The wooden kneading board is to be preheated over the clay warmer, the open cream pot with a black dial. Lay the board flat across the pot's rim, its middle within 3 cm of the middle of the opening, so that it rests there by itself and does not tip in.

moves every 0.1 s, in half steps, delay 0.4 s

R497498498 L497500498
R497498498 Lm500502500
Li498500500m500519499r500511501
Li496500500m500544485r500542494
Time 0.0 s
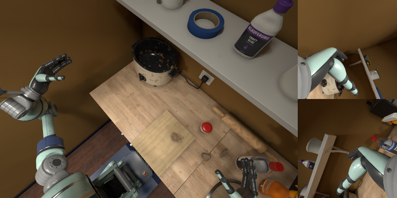C568 R565624240477482596596513526096t515488623i521606624m504606625r487607622e544704154 L415608328594483528525482405096t515512623i521394624m504394625r487393622e347686307

Li495500500m502555462r502563467
Lm502541456r503551448
Li498500500m502517469r503523456
hold
Lm500501494r500500492
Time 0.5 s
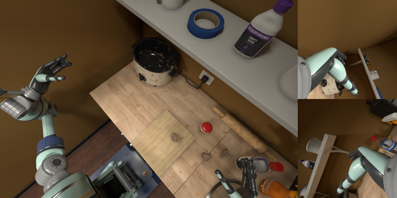C568 R565624240476482596596513526096t515488623i521606624m504606625r487607622e544704154 L416608328594483528525482405086t515512623i518395624m504428617r487423620e347686307

Lm500500496r500499496
Rm500498500
Ri498500500m500481499r500489501
Ri496500500m500456485r500458494
Ri495500500m502445462r502437467
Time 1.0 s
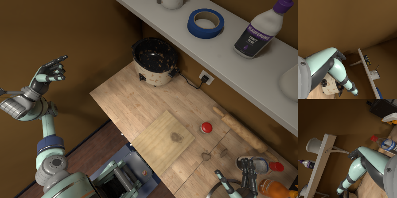C568 R565624240476482596596513526096t515488623i521606624m504606625r487607622e544704154 L416608328594483528525482405072t515512623i515395624m506457577r490460568e347686307

Rm502459456r503450448
Ri498500500m502483469
Rr501496479
Rm500499494r500499493
Rm500500496r500500495
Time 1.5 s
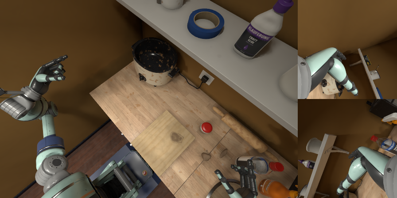C568 R565624240476482596596513526076t515488623i517605624m505552599r488550602e544704154 L416608328594483528525482405072t515512623i515395624m506456575r490460566e347686307

R497494498m500500497 L497494498
R497484498r500501498e498490509 L497486498e500488500
R498472499e497476508 L497472498e503476500
R497458498e497464508 L495460496e503464500
R498452496e498456509 L495452496e498454499
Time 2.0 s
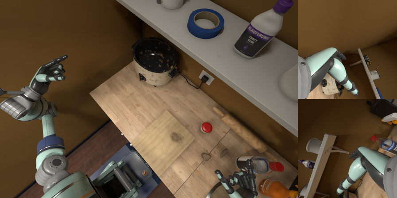C568 R565624240476482596596513526072t515488623i515605624m506544575r490540567e544704154 L416608328594483528525482405072t515512623i515395624m506456575r490460566e347686307

R497442498e503450512 L497444498e493442499
R497448498e501454511 L497448498e493448499
R497456498e498462509 L497456498e498458499
R500458497e497462508 L497458498e503462500
R498456499e498460509 L497456498e500460500
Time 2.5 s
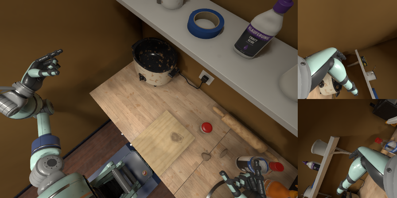C568 R565614240476482596596513526072t515488623i515605624m506544575r490540566e544696154 L415598328594483528525482405072t515512623i515395624m506456575r490460566e346677307

R497456498e498460509 L497456498e498458499
R497454498e498460509 L497456498e500458500
R497456498e498460509 L495456496e500458500
R497458498e498462509 L497458498e500460500
R498458496e498464509 L496460499e500462500
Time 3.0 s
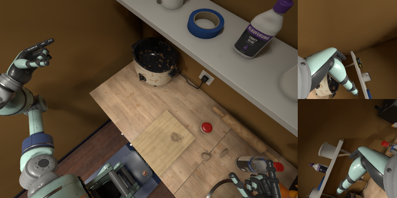C568 R565601240476482596596513526072t515488623i515605624m506544575r490540566e544683155 L416585328594483528525482405072t515512623i515395624m506456575r490460566e345664307

R498460496e498466509 L497462498e502464501
R497466498e495470509 L497466498e503470500
R497476498e492478507 L497476498e510482500
R497488498e494490505 L495488496
L497498498
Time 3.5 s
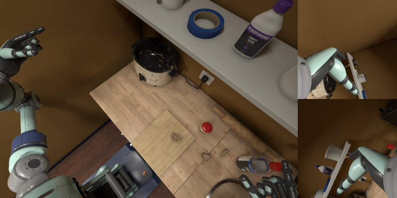C568 R565590240476482596596513526072t515488623i515605624m506544575r490540566e544672154 L416574328594483528525482405072t515512623i515395624m506456575r490460566e345653307

hold
hold
hold
R488512496497498498500 L508516503502506507500
R480530497492494494500 L524536511505512514500
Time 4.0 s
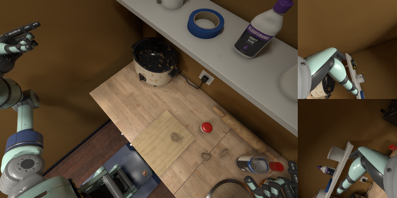C568 R565586240476482596596513526072t515488623i515605624m506544575r490540566e543667154 L416571328594483528525482405072t515512623i515395624m506456575r490460566e347649307

R472548496487492490500 L539556515504518521500
R468556495486492489500 L546566513506520525500
R466560494483490489500e486526476 L548570507508522526500
R465562496483490489500 L550570501509522527500
R467562497484490488500 L549568495509522527500
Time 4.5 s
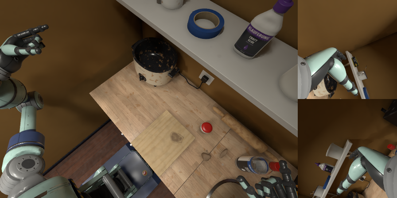C568 R562591240473487595595511528072t515488623i515606624m506544575r490540566e543668151 L420576330597489522521486403072t515512623i515394624m506456575r490460566e349653307

R470562497484490488500 L550568488508522526500
R471564495483490489500 L549568482509524527500
R470564497483490489500 L550568478509524527500
R472564496483490489500e488516483 L551566474510522526500
R474564498483490489500e487516487 L549566470510522526500
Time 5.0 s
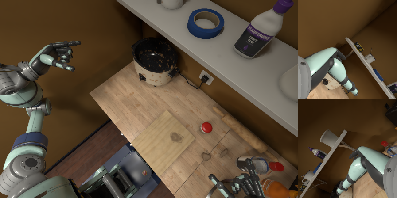C568 R553609240465504594594505535072t515488623i515606624m506544575r490540566e539675141 L434597331599513503503496400072t515512623i515394624m506456575r490460566e353664305

R474568498481490488500e487514485 L549568467512522527500
R475566496483490486500 L545566464512522527500
R477568497484488488500 L546568460512522527500
R477568497483490489500 L546568457513520525500
R480568497483490489500 L545570459513520525500
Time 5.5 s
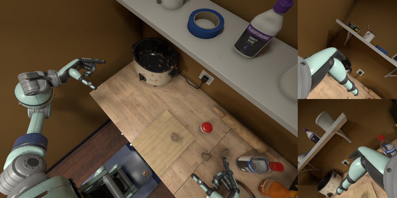C568 R546628240458523588591502542072t515488623i515606624m506544575r490540566e535679132 L449617324591538485482503402072t515512623i515394624m506456575r490460566e352668303

R481568498483490489500 L543570458512520527500
R483568499481490488500 L542572456513520525500
R483570499483490486500e495510504 L542572456513520525500
R484568498484490488500e494512508 L539574457513520525500
R486568499483490489500 L539576457515520527500
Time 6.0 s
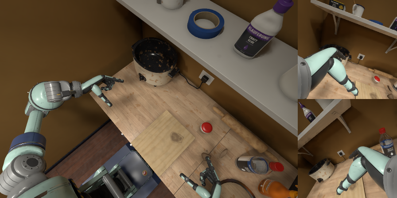C568 R540647239454541579586499551072t515488623i515606624m506544575r490540566e531681124 L462637313574562474462508408072t515512623i515394624m506456575r490460566e352664304

R486568499483490489500 L538578458515518527500
R487570497484490488500 L535580461515518527500
R488570499484492488500 L533582465515518527500
R490570500481492488500 L531584466515518527500
R490570500483490489500 L531586471515516527500
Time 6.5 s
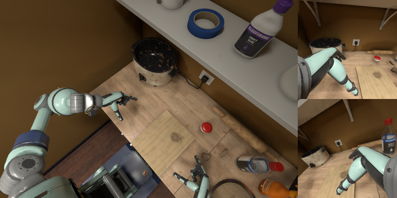C568 R537667239453558566581499559072t515488623i515606624m506544575r490540566e528682120 L473658302551581472444507418072t515512623i515394624m506456575r490460566e362665308

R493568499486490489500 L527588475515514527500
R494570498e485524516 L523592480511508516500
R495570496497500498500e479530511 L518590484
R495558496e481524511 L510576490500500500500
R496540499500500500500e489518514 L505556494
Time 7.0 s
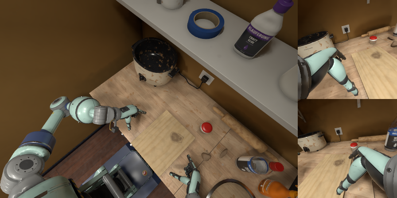C568 R534687239454572552575500566072t515488623i515606624m506544575r490540566e527683119 L481682294524595478430501429072t515512623i515394624m506456575r490460566e378672308

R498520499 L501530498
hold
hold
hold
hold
